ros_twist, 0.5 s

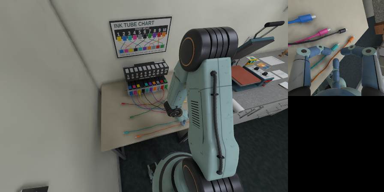R 285 -186 883, -1 -62 -79, -87 -38 30, 27, tips 0 -21 132, 19 11 132, -19 11 132. Base. Head -14 52. Camera 42 192 1556, 60 -15 -78, -25 -97 0

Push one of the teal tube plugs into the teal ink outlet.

twist: {linear: {x: 0.002, y: -0.017, z: -0.046}, angular: {x: 0.00, y: 0.00, z: -0.02}}
gripper: {position: 0.025}
thumb: {thumb_x: 0.000, thumb_y: -0.002, thumb_z: 0.004}
index: {index_x: 0.005, index_y: 0.002, index_z: 0.004}
middle: {middle_x: -0.005, middle_y: 0.002, middle_z: 0.004}
cmd_vel: {linear: {x: 0.000, y: 0.000}, angular: {z: 0.000}}
head: {pan: 0.00, tilt: 0.00}
